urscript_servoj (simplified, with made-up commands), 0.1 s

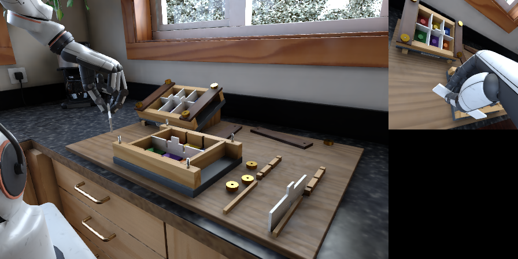R joints -60 -2 118 -66 77 81, 410 326 154, 5 -1 -100, 92 -39 5, 0, tips 21 56 177, 33 77 178, 9 76 178, -14 60 80, -31 60 72. Torso joints 520. Base. Camera 76 -392 334, 65 68 -33, 72 -70 -3
servoj([-1.0496, -0.0366, 2.0537, -1.1527, 1.3526, 1.4107])
rq_move(255)
set_thumb([0.021, 0.056, 0.177])
set_index([0.033, 0.077, 0.178])
set_middle([0.009, 0.076, 0.178])
set_ring([-0.014, 0.060, 0.080])
set_little([-0.031, 0.060, 0.072])
set_torso([0.520])
set_base([0.000, 0.000, 0.0000])

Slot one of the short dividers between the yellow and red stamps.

servoj([-0.9721, 0.0144, 2.0043, -1.1857, 1.4919, 1.4675])
set_thumb([0.023, 0.075, 0.170])
set_index([0.032, 0.068, 0.175])
set_middle([0.008, 0.066, 0.174])
set_ring([-0.014, 0.061, 0.079])
set_little([-0.030, 0.059, 0.072])
